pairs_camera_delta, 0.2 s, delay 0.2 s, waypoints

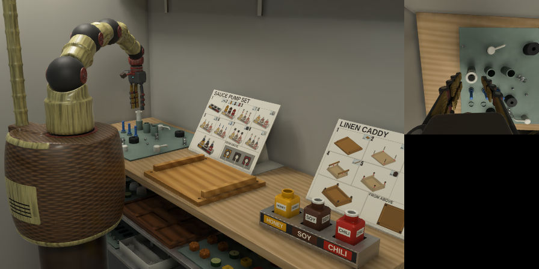R -328 -151 2422, 1 96 28, 67 20 -71, 52. Base. Camera 664, 0 -96 -28

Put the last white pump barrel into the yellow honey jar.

position x=+1 y=+19 z=+4 rotation rx=-0.5 ry=-0.2 rz=+0.7 | base forward=+0 left=+1 turn_left=+0.0
